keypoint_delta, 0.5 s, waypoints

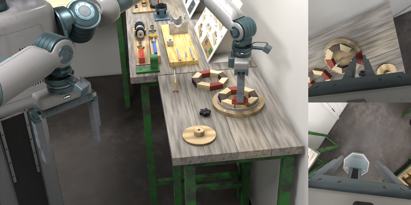R -244 679 957, 0 100 0, -81 0 -59, 128. L 255 874 1484, 0 100 0, -17 0 -99, 25. Base. Camera 1760, -3 51 86, 100 6 0

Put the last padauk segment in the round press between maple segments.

R500500500500500500500501500 L512507529508500526491500477 B500500500
